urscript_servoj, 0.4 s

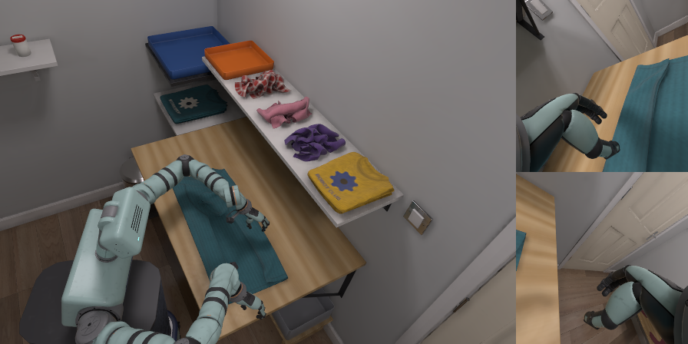R joints 129 55 -103 114 -135 95 -96, 552 -113 129, 0 0 -100, 91 -42 0, 39, tips 13 14 104, 18 65 105, 3 65 106. L joints 67 73 -40 113 82 -83 69, 593 247 94, 6 1 -100, -98 17 -6, 41, tips 11 -12 104, 18 -66 106, 3 -66 106. Torso joints 130. Base. Camera 458 -622 1330, 9 69 -72, 100 -6 7
servoj([2.2524, 0.9607, -1.8052, 1.9899, -2.3514, 1.6546, -1.6702]) # right
rq_move(132) # right
set_thumb([0.013, 0.014, 0.104]) # right
set_index([0.018, 0.065, 0.105]) # right
set_middle([0.003, 0.065, 0.106]) # right
servoj([1.1617, 1.2751, -0.6985, 1.9704, 1.4307, -1.4506, 1.2028]) # left
rq_move(125) # left
set_thumb([0.011, -0.012, 0.104]) # left
set_index([0.018, -0.066, 0.106]) # left
set_middle([0.003, -0.066, 0.106]) # left
set_torso([0.130])
set_base([0.000, 0.000, 0.0000])

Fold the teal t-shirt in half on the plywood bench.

servoj([2.2475, 0.8403, -1.8062, 1.9939, -2.3621, 1.7606, -1.5108]) # right
set_thumb([0.013, 0.013, 0.104]) # right
set_middle([0.003, 0.065, 0.105]) # right
servoj([1.2236, 1.1164, -0.7243, 1.8241, 1.4927, -1.3785, 0.8739]) # left
rq_move(131) # left
set_thumb([0.012, -0.013, 0.105]) # left
set_index([0.018, -0.065, 0.106]) # left
set_middle([0.003, -0.065, 0.106]) # left
set_base([0.000, 0.000, -0.0002])
